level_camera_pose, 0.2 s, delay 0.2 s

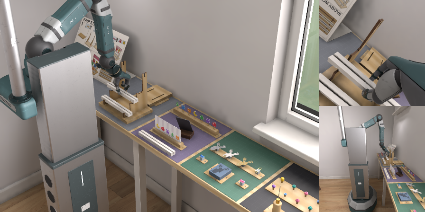R -201 1308 2189, -9 100 -3, 75 9 66, 11, tips 16 29 124, 15 65 125, 7 45 63. Base. Camera 2245, 0 54 84, 100 1 0
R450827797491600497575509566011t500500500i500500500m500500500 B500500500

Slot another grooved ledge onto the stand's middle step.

R450829797490600497575509566000t501509498i502490497
